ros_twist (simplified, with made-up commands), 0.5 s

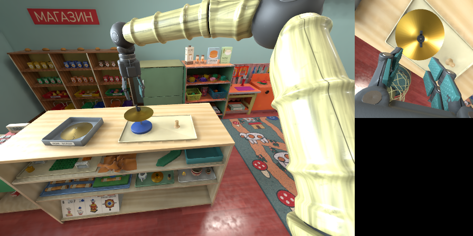R 726 149 246, 0 0 -100, 36 -93 0, 54. Base. Camera 138 -7 500, 82 -6 -57, -8 -100 0

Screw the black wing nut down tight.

finished: true
